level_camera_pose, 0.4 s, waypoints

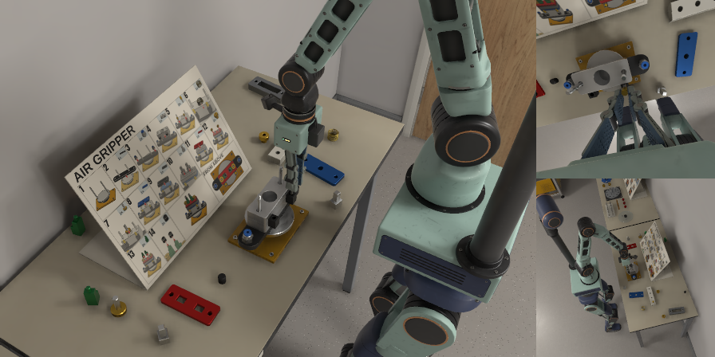R 70 909 877, 0 100 0, 50 0 87, 12. Base. Camera 1054, 1 72 69, 100 -1 0
R518727469500600500550500587012 B500500500

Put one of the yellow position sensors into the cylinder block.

R518730469500600500550500587006
